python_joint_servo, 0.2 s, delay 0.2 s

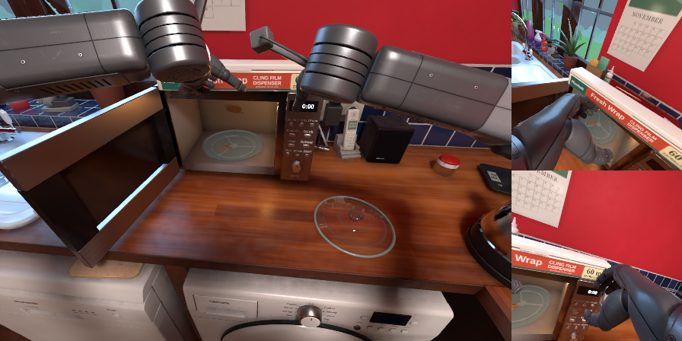R joints 112 32 -83 105 41 -91 98, 578 -100 1237, 59 12 -80, 77 -41 50, 46, tips 15 16 125, 21 77 125, 4 77 125, -12 78 121, -28 79 109. L joints 127 30 -98 100 59 -76 146, 589 66 1262, 64 -53 -56, -64 -77 0, 76, tips 15 -1 124, 21 -92 125, 4 -92 125, -13 -93 122, -28 -94 108. Torso joints 287. Base. Head 0 34. Camera 104 0 1392, 80 0 -60, 0 -100 0
right.servo_j([1.963, 0.551, -1.446, 1.840, 0.724, -1.580, 1.712])
right.gripper.move(0.046)
right.move_thumb(0.015, 0.016, 0.125)
right.move_index(0.021, 0.077, 0.125)
right.move_middle(0.004, 0.077, 0.125)
right.move_ring(-0.012, 0.078, 0.121)
right.move_little(-0.028, 0.079, 0.109)
left.servo_j([2.208, 0.522, -1.709, 1.753, 1.028, -1.331, 2.548])
left.gripper.move(0.076)
left.move_thumb(0.015, -0.001, 0.124)
left.move_index(0.021, -0.092, 0.125)
left.move_middle(0.004, -0.092, 0.125)
left.move_ring(-0.013, -0.093, 0.122)
left.move_little(-0.028, -0.094, 0.108)
torso.move(0.287)
base.move(0.000, 0.000, 0.000)
head.move(0.000, 0.600)

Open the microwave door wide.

right.servo_j([2.059, 0.580, -1.460, 1.630, 0.771, -1.492, 1.426])
right.move_index(0.021, 0.077, 0.126)
right.move_middle(0.004, 0.078, 0.125)
right.move_little(-0.028, 0.080, 0.108)
left.servo_j([2.156, 0.456, -1.719, 1.579, 1.013, -1.230, 2.462])
left.move_thumb(0.015, -0.002, 0.124)
left.move_ring(-0.013, -0.093, 0.121)
head.move(-0.002, 0.599)
